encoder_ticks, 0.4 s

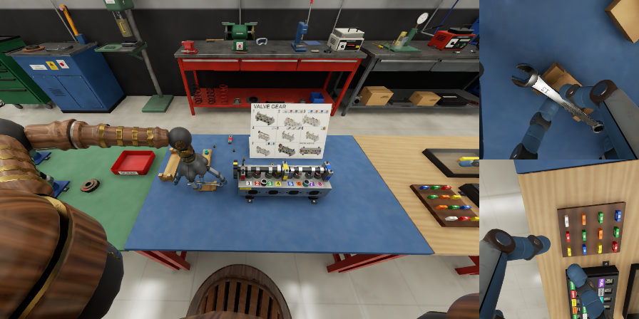R joints 93 106 -95 83 107 -87 30, 500 -796 257, 0 0 -100, 74 -67 0, 39, tips 0 -29 179, 145 0 158, 0 29 178, -140 0 163. L joints 67 93 -108 131 82 -69 -107, 505 273 41, 1 -9 -100, 99 15 0, 8, tips 0 14 178, 129 0 171, 1 -13 178, -116 0 177. Torso joints 274. Base. Head 10 48. Camera 112 12 696, 65 12 -75, 18 -98 0
3105,3257,962,2988,3263,1061,2395,39,0,-29,179,145,0,158,0,29,178,-140,0,163,2811,3106,817,3535,2976,1257,828,8,0,14,178,129,0,171,1,-13,178,-116,0,177,274,0,0,2048,2163,2596

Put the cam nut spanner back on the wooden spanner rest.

3105,3257,962,2988,3263,1061,2395,39,0,-29,179,145,0,158,0,29,178,-146,0,157,2811,3098,807,3535,2957,1261,840,0,0,-5,166,130,0,170,0,14,159,-115,0,177,274,0,0,2048,2162,2596
